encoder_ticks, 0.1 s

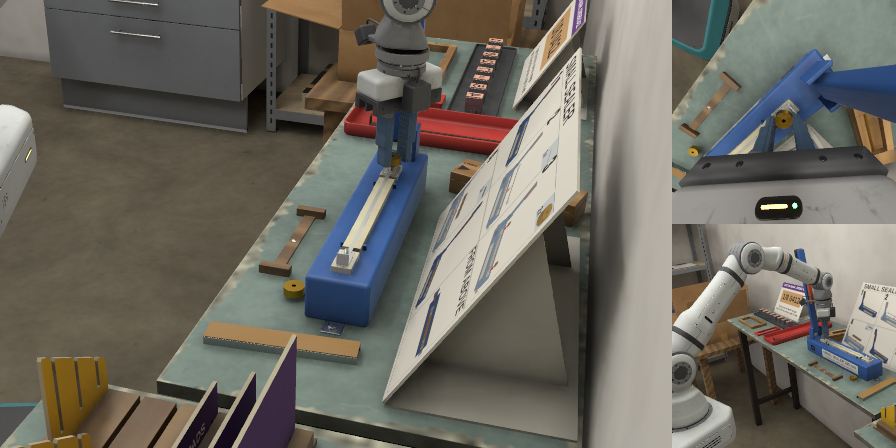R joints 7 46 74 0 61 -128, 707 -77 92, -1 0 -100, 86 52 0, 24. Torso joints 443. Base. Camera 506 -1198 592, 10 88 -47, 100 -9 4
2125,2567,2891,2049,2738,591,24,443,0,0,2048

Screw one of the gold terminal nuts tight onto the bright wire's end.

2125,2569,2896,2049,2731,591,16,443,0,0,2048
